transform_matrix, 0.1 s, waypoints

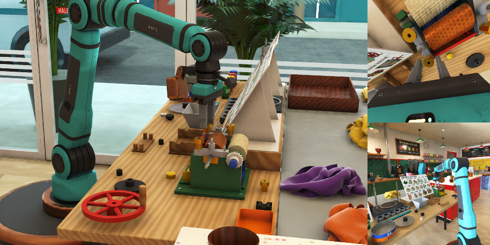R 622 -404 939, 0 0 -100, -37 -93 0, 34. Base. Camera 762 -1933 1414, -13 95 -30, 99 14 1
matrix: 0.929 -0.369 -0.003 0.622 -0.369 -0.929 0.002 -0.404 -0.003 -0.001 -1.000 0.939; gripper: 0.034
base: 0.000 0.000 0.000

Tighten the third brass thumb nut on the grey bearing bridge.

matrix: 0.933 -0.360 0.000 0.621 -0.360 -0.933 0.003 -0.403 -0.001 -0.003 -1.000 0.939
base: 0.000 0.001 0.000
